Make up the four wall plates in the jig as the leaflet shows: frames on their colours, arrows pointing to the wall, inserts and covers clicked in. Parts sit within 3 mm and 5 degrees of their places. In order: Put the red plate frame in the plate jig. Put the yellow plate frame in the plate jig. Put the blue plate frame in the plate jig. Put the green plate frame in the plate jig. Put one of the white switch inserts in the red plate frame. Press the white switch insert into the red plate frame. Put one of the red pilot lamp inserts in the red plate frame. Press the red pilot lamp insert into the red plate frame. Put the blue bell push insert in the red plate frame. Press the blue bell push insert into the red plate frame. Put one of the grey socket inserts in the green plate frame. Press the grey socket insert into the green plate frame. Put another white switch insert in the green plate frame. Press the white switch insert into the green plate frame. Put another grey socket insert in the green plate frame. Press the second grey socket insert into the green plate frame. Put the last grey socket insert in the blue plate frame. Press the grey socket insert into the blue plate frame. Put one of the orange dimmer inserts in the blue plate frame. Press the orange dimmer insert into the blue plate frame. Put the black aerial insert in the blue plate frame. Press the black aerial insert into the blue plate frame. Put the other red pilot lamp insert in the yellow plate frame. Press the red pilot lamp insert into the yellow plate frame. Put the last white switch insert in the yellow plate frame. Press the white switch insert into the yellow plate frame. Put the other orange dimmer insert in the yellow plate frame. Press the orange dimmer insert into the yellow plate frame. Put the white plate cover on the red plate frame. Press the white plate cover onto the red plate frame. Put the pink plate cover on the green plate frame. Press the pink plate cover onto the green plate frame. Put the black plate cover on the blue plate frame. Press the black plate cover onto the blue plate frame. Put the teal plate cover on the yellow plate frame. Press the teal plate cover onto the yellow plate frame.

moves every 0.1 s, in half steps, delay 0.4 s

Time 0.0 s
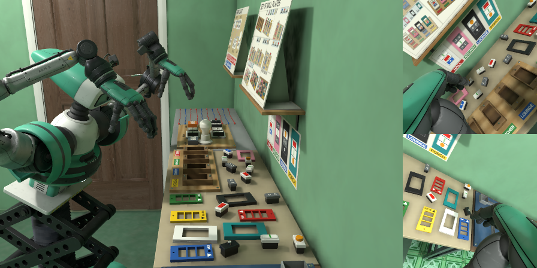C517 R456568477500600500597500474096t515488623i521606624m504606625r487607622l472604602e362553447 L475567584499600500403499525096t515512623i521394624m504394625r487393622l472396602e444564662

hold
R498494500 L498494500
R496480501500500498500e491478504 L496480501e513496493
R494464501e483456508 L494464501500500498500e518486490
R492450502e480438511 L492452502e512472491
R492446502e485434514 L493446504e510466488
R498444500e487436513 L498446500e507464486
R502456500500500500500e490442508 L502456500500500500500e502466491
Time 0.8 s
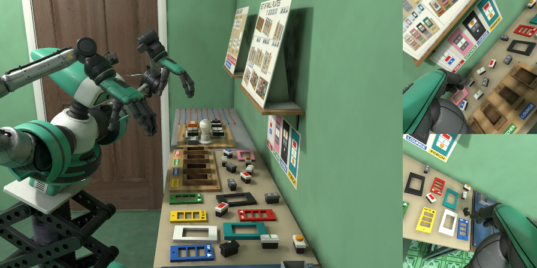C517 R455565477501600500597499474096t515488623i521606624m504606625r487607622l472604602e362552447 L475564584500600500403500525096t515512623i521394624m504394625r487393622l472396602e446564661

R502458500e489444506 L502458500e499466494
R500460500e489444506 L500460500e497464497
R498458500e490442508 L500458500e497464495
R500460502e492444508 L502460500e497464495
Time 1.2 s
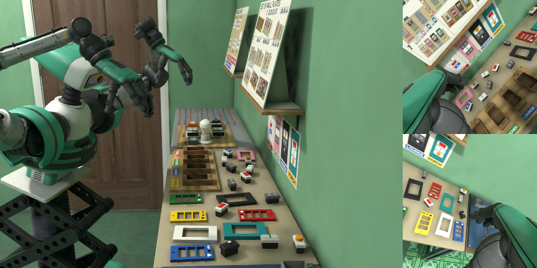C517 R454554477501600500597499474096t515488623i521606624m504606625r487607622l472604602e358538450 L473552585500600500403500525096t515512623i521394624m504394625r487393622l472396602e448557659

R502462502e493446508 L502462500e497466495
R504466499e493448506 L502464500e497468495
R502462500e493448506 L502462500e499468494
R502460500e495446507 L502460500e500468492
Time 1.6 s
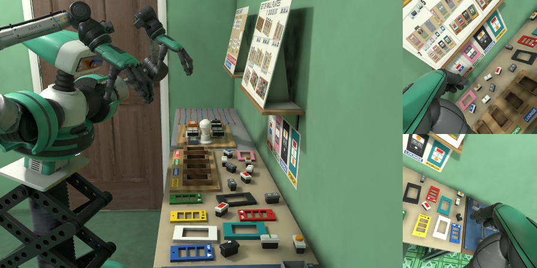C517 R454545477501600500597499474096t515488623i521606624m504606625r487607622l472604602e356526452 L474544585501600500403501525096t515512623i521394624m504394625r487393622l472396602e447549658

R502464500500500500500e497448505 L504464499500500502500e502472489
R504474499500500502500e497450503 L504474499e501476494
R504488499e500468500 L504488499e501488496
R504498499 L504498499
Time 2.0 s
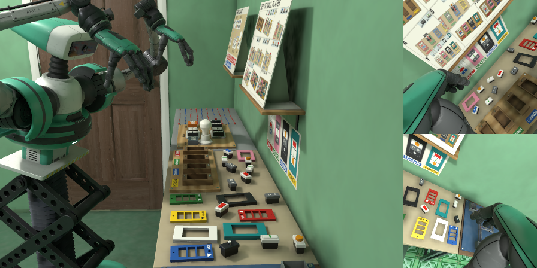C517 R455537477501600500597499474096t515488623i521606624m504606625r487607622l472604602e355515453 L474536584501600500403501525096t515512623i521394624m504394625r487393622l472396602e447542656

hold
hold
hold
hold
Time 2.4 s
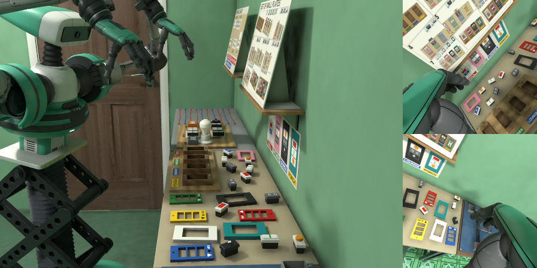C517 R455532477500600500597500474096t515488623i521606624m504606625r487607622l472604602e354505454 L475531584500600500403500525096t515512623i521394624m504394625r487393622l472396602e447538655

Rm500499500
Ri498500500m500485500r500492501l500499501
Ri496500500m500453485r500462496l502480507
Ri495500500m501446465r502438471l505448498
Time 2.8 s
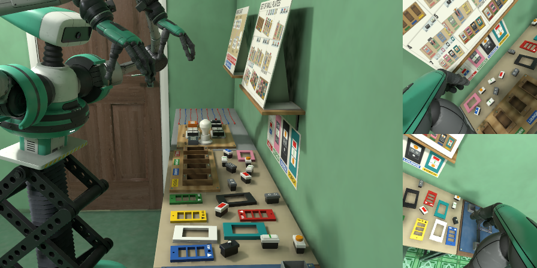C517 R456533477500600500597500474096t515488623i521606624m504606625r487607622l472604602e355505454 L475531584500600500403499525096t515512623i521394624m504394625r487393622l472396602e447538655

Rm502460454r502448450l507438471
Ri498500500m502484466r503476452l505461452
Rl502488464
Rm501499494l500501484
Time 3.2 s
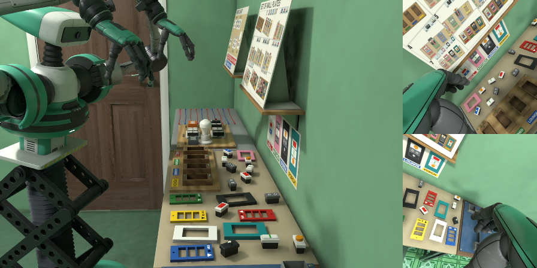C517 R456533477500600500597500474085t515488623i518605624m504571618r487579621l473590608e354505454 L475531584500600500403500525096t515512623i521394624m504394625r487393622l472396602e447538655

Rr500500498
R498504498500496500500t500505501i500495501l500501497 L497502505500502500500
R491514496500490500500t500511502i500489502 L495508513500506500500e486502519
R481530490500478500500t500512501i500488501 L490518531502514500500e469510546
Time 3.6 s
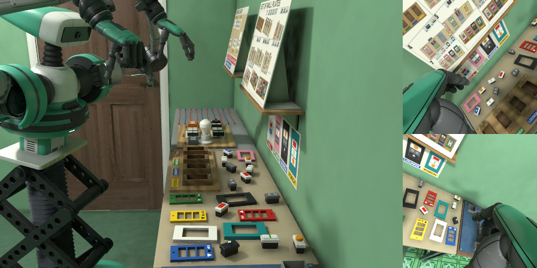C517 R455533477500600500597500474072t515488623i515605624m506544576r490540568l479538565e354505454 L475531584500600500403500525096t515512623i521394624m504394625r487393622l472396602e447538655

R470550484500462500500t500511499i500487495 L484530551502522500500e443516574
R459570480500446498500t500510494i500489490 L479544570500532500500e416530594
R448588477500434498500t500511487i501488483 L474554588498538500500
R443598474500428500500t501511484i501490487 L472560596500542500500
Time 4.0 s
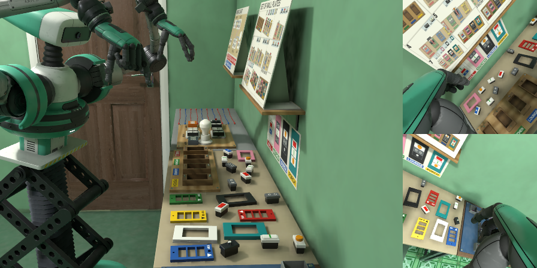C517 R455534476500600500597500477063t515493624i515599625m507544574r490540567l478539560e354507453 L475532585500600500404500526096t515512623i521394624m504394625r487393622l472396602e446539657

R445600473500424500500t501509488i501490493 L470560599500544500500
R449594474500430500500t501511494i501490499 L473562600502546500500
R454584477498438500500t500510498i501488500 L473562600502544498500
R463564481498452500500t501511499i501495500 L474558594500540498500
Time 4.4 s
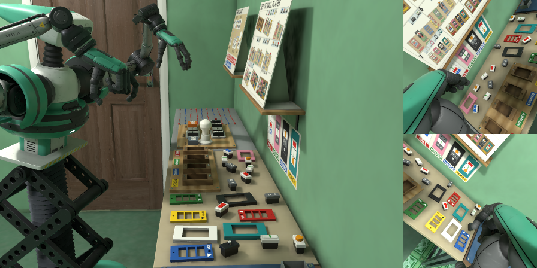C517 R445551472501600500598499520035t516511616i516579611m507544574r490540567l478539560e348529441 L470543602500600500413499550096t515512623i521394624m504394625r487393622l472396602e430545675

R475540487498468502500i501495500 L477550583500536500500
R486522493498484502500t501505500 L483538563502528500500
Rt500499500i500497499r500500499 L491524541502518500500
R500502498t500506496i502489494m500500498r500500497l501500498 L495512522500510500500
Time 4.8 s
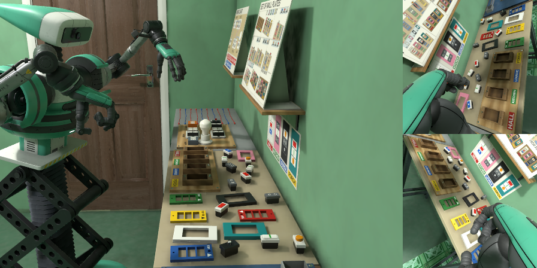C517 R436570467502600501577498563016t517524607i517566608m507544574r490540567l478539560e349564436 L464556622501600501434500575096t515512623i521394624m504394625r487393622l472396602e399550688

R500498498500500502500t500501500i499500500m500500501r500500499l501500500 L498504509
Rt500504498i500497499m499500500l501500500
Rt500499502i499505503m500500501r500500501l500500501 L500500500
R500500500t500499501r500500501
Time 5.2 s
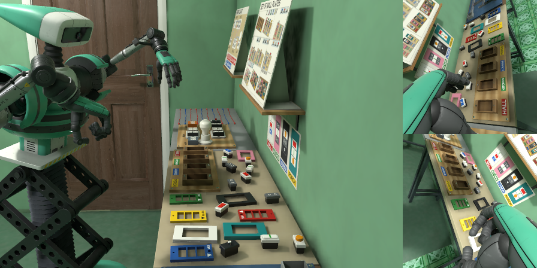C517 R433574466501600500570499571009t518529606i518562607m507544574r490540566l478539560e349572438 L461563634501600500448500585096t515512623i521394624m504394625r487393622l472396602e383551689

B502500502
B508500509
B517501520
B526501530
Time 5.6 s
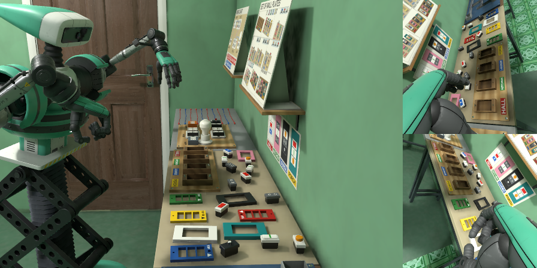C517 R433574466501600500570499571004t518533606i518560607m506544574r490540565l479539559e349571438 L461563634501600500449501586096t515512623i521394624m504394625r487393622l472396602e383552689

B534502538
B539502543
B541503547
B541502547
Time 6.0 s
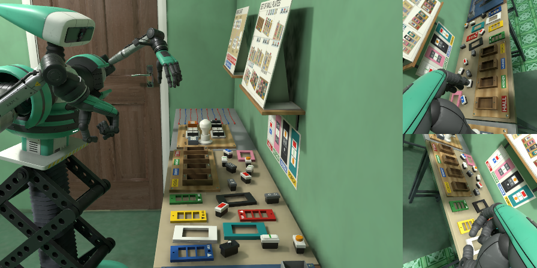C517 R440574468501600500567499574006t518532606i518562608m507544574r490540566l479539559e355571437 L461563637501600500445501584096t515512623i521394624m504394625r487393622l472396602e382552688

B539502545
B535502541
B529502534
B522501525
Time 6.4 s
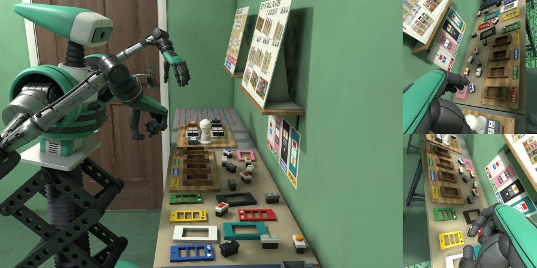C517 R469574476500600501557499582006t518532606i518562608m507544574r490540566l479539559e386571434 L469563646501600500435500576096t515512623i521394624m504394625r487393622l472396602e383552687

B513501515
hold
hold
hold
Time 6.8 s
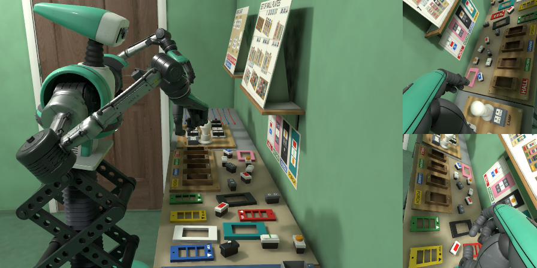C517 R493575486500600501548499588006t518532606i518562608m507544574r490540566l479539559e416571436 L473564656501600500427500568096t515512623i521394624m504394625r487393622l472396602e383552687

hold
hold
hold
hold
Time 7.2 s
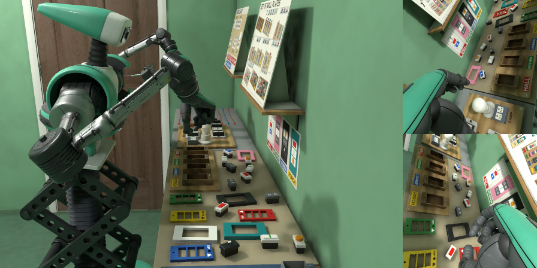C517 R495574488500600501546499589006t518532606i518562608m507544574r490540566l479539559e423571437 L473563657501600500426501567096t515512623i521394624m504394625r487393622l472396602e383552687

hold
E500501
E499514
E496540
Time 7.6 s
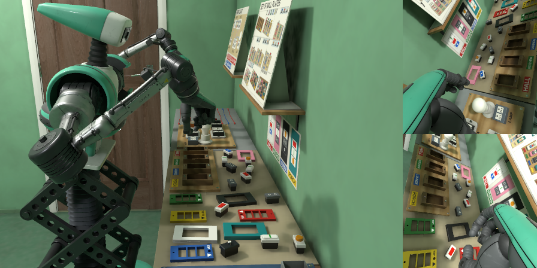C517 R496574488500600501546499589006t518532606i518562608m507544574r490540566l479539559e423571437 L473564657501600500426500567096t515512623i521394624m504394625r487393622l472396602e383552687

E493567
E492581
E493571
hold
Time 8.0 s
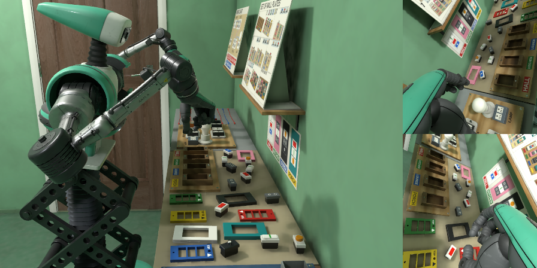C517 R495574488500600501546499589006t518532606i518562608m507544574r490540566l479539559e423571437 L473563657501600500426500567096t515512623i521394624m504394625r487393622l472396602e383552687

hold
hold
hold
hold
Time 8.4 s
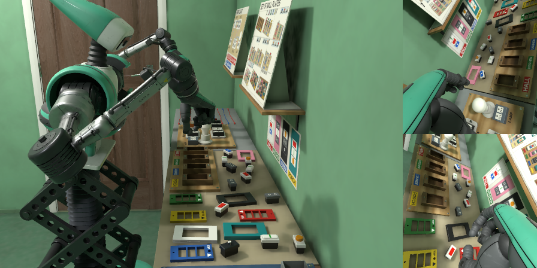C517 R495574488500600501546499589006t518532606i518562608m507544574r490540566l479539559e423571437 L473563657501600500426500567096t515512623i521394624m504394625r487393622l472396602e383552687

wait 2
R500508502500498500500
R498520506500496500500
R495540514500490500500
R491562522500482500500
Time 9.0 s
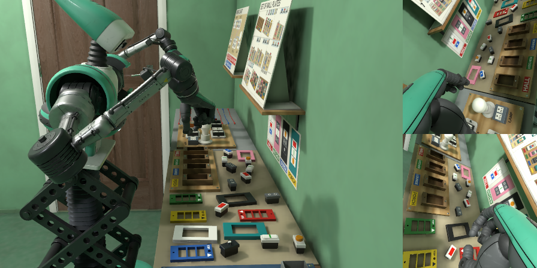C517 R495574488500600501546499589006t518532606i518562608m507544574r490540566l479539559e423571437 L473563657501600500426500567096t515512623i521394624m504394625r487393622l472396602e383552687

R489586534502474500500
R484604545502466500500
R484616551502462500500
R482620551502460500500
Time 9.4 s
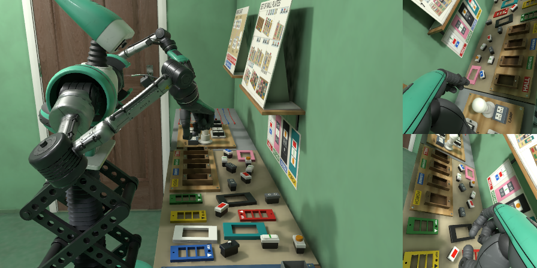C517 R495580490500600501541499591006t518532606i518562608m507544574r490540566l479539559e423574437 L473563657501600500426500567096t515512623i521394624m504394625r487393622l472396602e383552687

R482622549502462500500
R484618545502466498500
R488604536502474498500
R493586526502480500500
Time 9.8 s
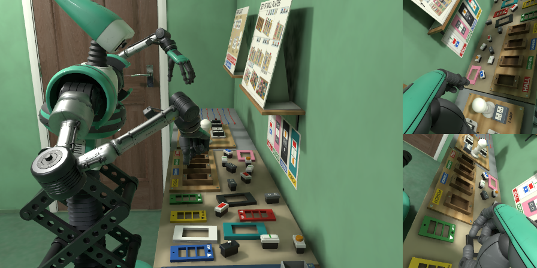C517 R492603500499600502518498598006t518532606i518562608m507544574r490540566l479539559e421583440 L473563657501600500426500567096t515512623i521394624m504394625r487393622l472396602e383552687

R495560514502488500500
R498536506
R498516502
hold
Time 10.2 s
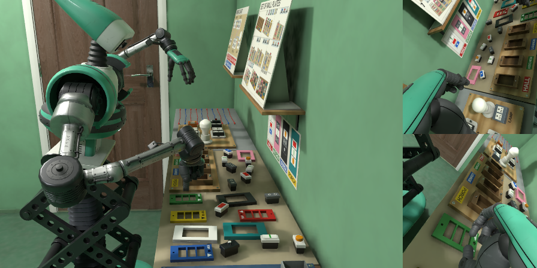C517 R489627508499600503495497600006t518532606i518562608m507544574r490540566l479539559e421590444 L473563657501600500426500567096t515512623i521394624m504394625r487393622l472396602e383552687

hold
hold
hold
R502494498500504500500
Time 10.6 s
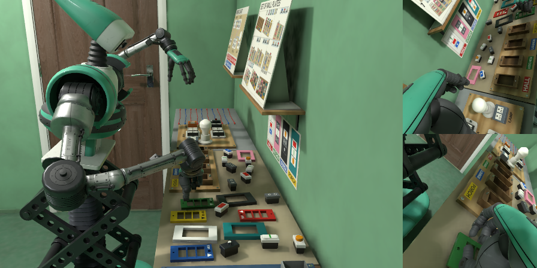C517 R488634510499600504491496600006t518532606i518562608m507544574r490540566l479539559e421593446 L473563657501600500426500567096t515512623i521394624m504394625r487393622l472396602e383552687

R506488498500508500500
R514478497500522502500
R522472495500538502500
R532476491500558502500
R543484488500574502500
R549492488500584502500
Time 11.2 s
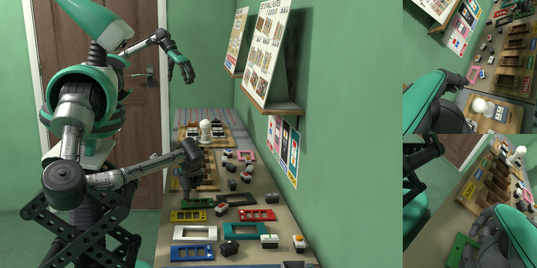C517 R489633509499600504494496600006t518532606i518562608m507544574r490540566l479539559e421593445 L473563657501600500426500567096t515512623i521394624m504394625r487393622l472396602e383552687

R551496488502588502500
R551498486502588502500
R551498486502588502500
R553500488502590500500
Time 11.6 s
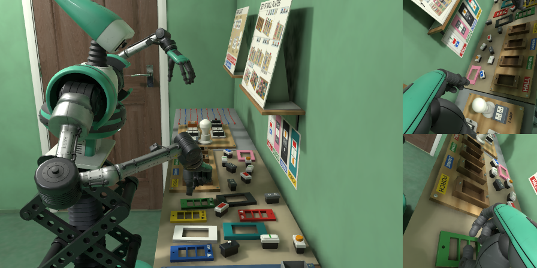C517 R495628508499600504533497594006t518532606i518562608m507544574r490540566l479539559e418591444 L473563657501600500426500567096t515512623i521394624m504394625r487393622l472396602e383552687

R553500486504590500500e522552539
R553500486504590500500e534562549
R551500486502590500500e548560558
R551500486502590498500
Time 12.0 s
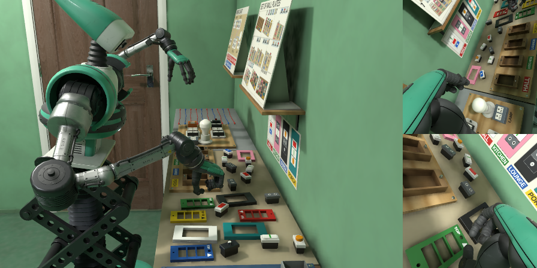C517 R506628505499600505582498557006t518532606i518562608m507544574r490540566l479539559e416593445 L473563657501600500426500567096t515512623i521394624m504394625r487393622l472396602e383552687

R553500488502590498500
R551502488502590498500
R551500488500590498500
R551502488500590498500
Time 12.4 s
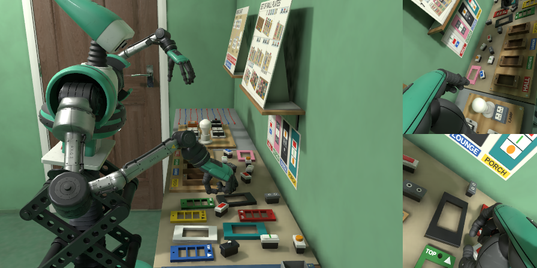C517 R517628502502600507600498495006t518532606i518562608m507544574r490540566l479539559e422605455 L473563657501600500426500567096t515512623i521394624m504394625r487393622l472396602e383552687

R550504490500590498500
R548512492500586498500
R544520492500578498500e569486573
R534526493500560498500e552484554
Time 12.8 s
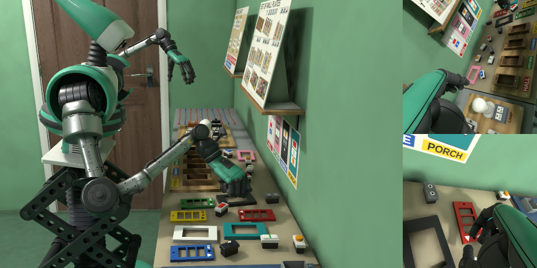C517 R527628499509599506577497436006t518532606i518562608m507544574r490540566l479539559e436614470 L473563657501600500426500567096t515512623i521394624m504394625r487393622l472396602e383552687

R524528495498542498500
R512524499498524498500
R504514500500510500500
R500506500
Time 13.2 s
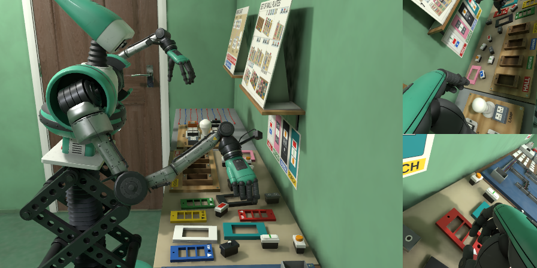C517 R538630497512599500525497403006t518532606i518562608m507544574r490540566l479539559e452614488 L473563657501600500426500567096t515512623i521394624m504394625r487393622l472396602e383552687

R500502500500500500500
R500500500
hold
R500500500
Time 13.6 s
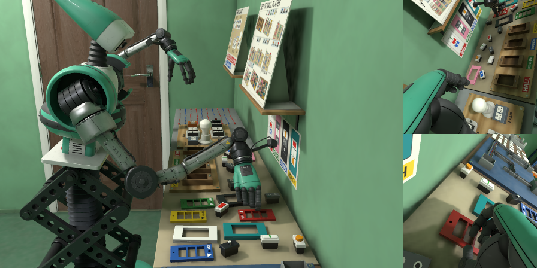C517 R541635496513599496504496400006t518532606i518562608m507544574r490540566l479539559e457612493 L473563657501600500426500567096t515512623i521394624m504394625r487393622l472396602e383552687

R500504500500502500500
R500508502
R500510502
R500512500
R500512500
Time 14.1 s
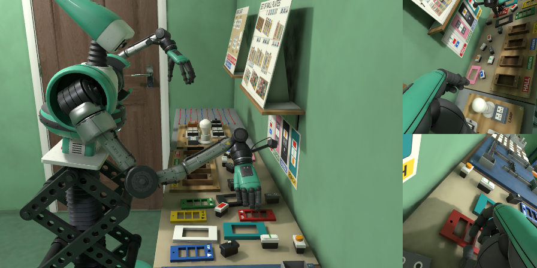C517 R541635496513599496504496400006t518532606i518562608m507544574r490540566l479539559e457612494 L473563657501600500426500567096t515512623i521394624m504394625r487393622l472396602e383552687

R498512500
R498510500
R500510500
R500510500
